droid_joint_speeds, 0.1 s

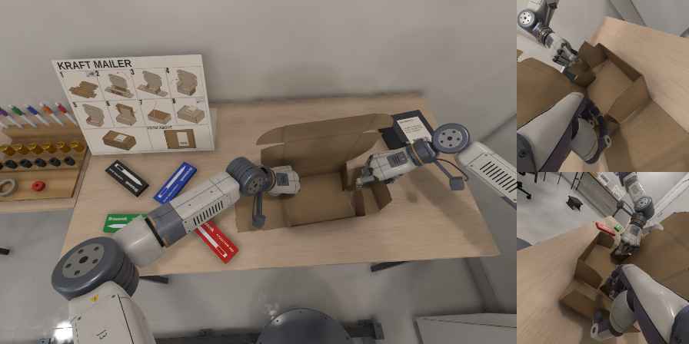R joints 51 41 -58 79 102 -72 -73, 541 -166 62, -1 11 -99, -10 99 11, 34, tips 15 13 109, 15 80 111, 6 44 74, -10 41 66, -22 39 59. L joints 60 40 -82 93 81 -42 -45, 550 88 33, 25 2 -97, -7 100 0, 0, tips 18 -36 106, 20 -49 107, 6 -45 63, -10 -43 56, -22 -42 51. Torso joints 723. Base. Camera 252 166 728, 47 -1 -88, -5 -100 -2

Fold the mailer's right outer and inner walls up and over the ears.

[0.07, 0.02, -0.08, 0.07, -0.15, -0.01, 0.13, 0.67, 0.000, 0.000, 0.000, 0.013, -0.047, -0.028, 0.000, 0.000, 0.000, 0.000, 0.000, 0.000, 0.000, 0.000, 0.000, 0.00, 0.00, 0.00, 0.00, 0.00, 0.00, 0.00, 1.00, 0.000, 0.000, 0.000, 0.000, 0.000, 0.000, 0.000, 0.000, 0.000, 0.000, 0.000, 0.000, 0.000, 0.000, 0.000, 0.000, 0.000, 0.000, 0.00]
